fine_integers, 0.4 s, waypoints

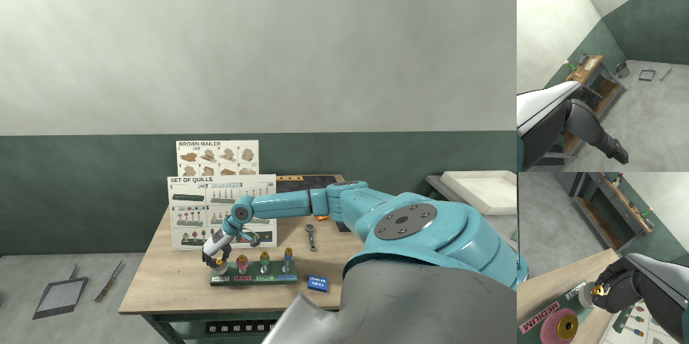R 419 -218 921, -1 -1 -100, 43 90 -1, 13, tips 14 33 123, 23 62 125, 6 60 124. L 329 461 1231, 1 0 -100, -87 -50 -1, 96, tips 15 12 123, 21 -106 124, 4 -106 125. Base. Head -46 36. Camera 86 -63 1542, 56 -58 -59, -72 -70 0
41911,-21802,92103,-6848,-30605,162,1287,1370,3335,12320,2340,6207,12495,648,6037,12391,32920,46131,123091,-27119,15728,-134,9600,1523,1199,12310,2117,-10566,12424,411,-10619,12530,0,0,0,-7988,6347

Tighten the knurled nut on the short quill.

41741,-21477,92130,-17174,-26271,83,0,1770,4735,11920,2270,5351,12175,617,5477,12177,33043,46050,123083,-27115,15724,-120,9600,1523,1198,12310,2117,-10566,12424,411,-10620,12530,9,8,0,-7963,6352
